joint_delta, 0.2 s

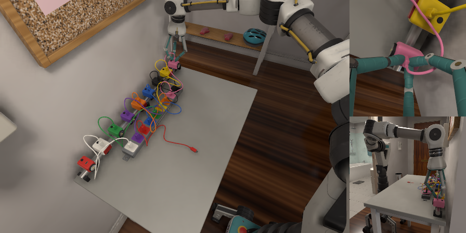R joints 113 51 -122 62 109 -73 10, 703 -532 87, 12 3 -99, 99 -7 12, 1, tips 0 -11 197, 3 4 195, -3 4 195. Torso joints 280. Base. Camera 277 201 681, 32 -53 -79, -88 -47 -4

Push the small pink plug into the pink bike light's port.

R490496499494500504503564t500539480i459474472m541474472 B500500500
